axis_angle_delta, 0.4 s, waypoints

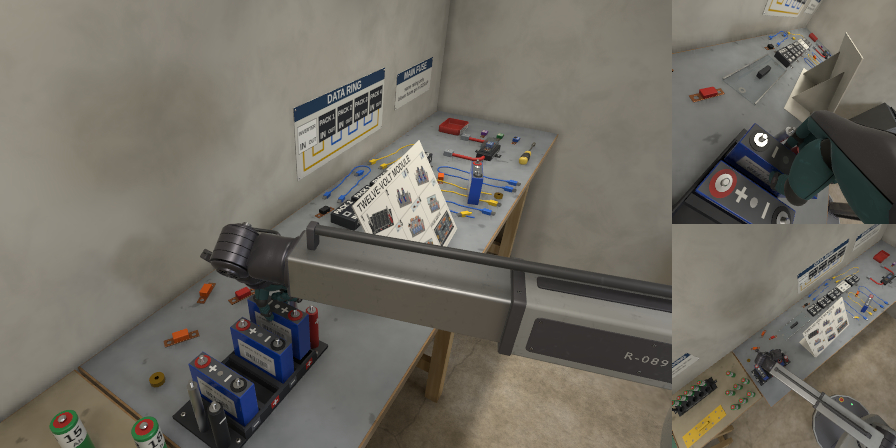R 800 112 135, 0 9 -100, -1 -100 -9, 11, tips 14 26 121, 15 70 123, 7 33 70, -8 29 64, -17 31 57. Base. Camera 351 583 762, 46 -70 -55, -84 -54 0

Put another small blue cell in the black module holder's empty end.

position: 0.1 -0.2 -2.1; rotation: -0.12 -0.14 -0.98 0.2; gripper: 0.0; thumb: 0.5 3.9 -2.0; index: 0.9 -4.6 -2.1; middle: 0.0 0.0 0.0; ring: 0.0 0.0 -0.1; little: 0.1 -0.1 0.1
base: 0.0 0.0 0.0
